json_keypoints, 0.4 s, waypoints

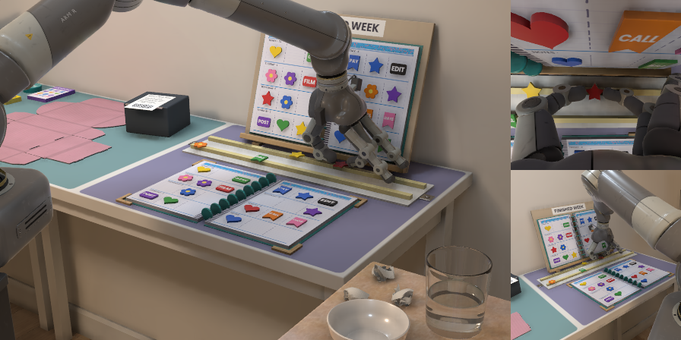R 579 -525 19, 18 -11 -98, -43 -90 2, 26, tips 0 -28 158, 30 121 161, 0 22 160, -30 122 159. Base. Camera -916 -667 589, 91 20 -36, 21 -98 -2
{"arm": {"points": [557.5, -511.9, 136.2, 589.1, -504.0, 18.4, 569.1, -545.7, 19.4], "thumb": [0.0, -27.7, 157.6], "index": [30.3, 120.5, 160.8], "middle": [0.0, 21.9, 160.0], "ring": [-30.3, 122.3, 158.9]}, "base": [0.0, 0.0, 0.000]}

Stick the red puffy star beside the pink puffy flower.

{"arm": {"points": [555.3, -506.4, 156.3, 583.7, -505.4, 38.6, 570.2, -533.6, 39.3], "thumb": [0.0, -25.0, 156.8], "index": [30.3, 117.1, 163.0], "middle": [0.0, 17.6, 158.5], "ring": [-30.3, 111.4, 166.9]}, "base": [-0.2, 0.0, 0.000]}
